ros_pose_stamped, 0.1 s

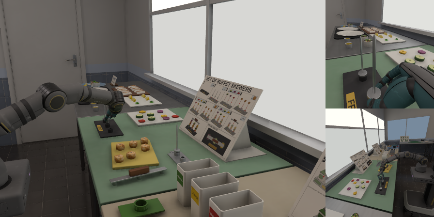R 535 403 54, -46 47 -75, 72 70 -1, 12, tips 13 22 104, 13 56 105, 6 38 53. Base. Camera 322 -1019 473, 33 91 -25, 94 -34 -1
pose: {position: {x: 0.5353, y: 0.4028, z: 0.0543}, orientation: {x: -0.364, y: -0.863, z: -0.134, w: 0.324}}
gripper: {position: 0.0120}
thumb: {thumb_x: 0.0127, thumb_y: 0.0224, thumb_z: 0.1043}
index: {index_x: 0.0132, index_y: 0.0560, index_z: 0.1049}
middle: {middle_x: 0.0056, middle_y: 0.0379, middle_z: 0.0527}
base: {forward: 0.0000, left: 0.0000, turn_left: 0.000}

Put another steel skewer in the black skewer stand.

pose: {position: {x: 0.5340, y: 0.4038, z: 0.0465}, orientation: {x: -0.364, y: -0.863, z: -0.134, w: 0.324}}
gripper: {position: 0.0000}
thumb: {thumb_x: 0.0134, thumb_y: 0.0302, thumb_z: 0.1028}
index: {index_x: 0.0140, index_y: 0.0487, index_z: 0.1032}
middle: {middle_x: 0.0057, middle_y: 0.0379, middle_z: 0.0526}
base: {forward: 0.0001, left: 0.0001, turn_left: 0.000}
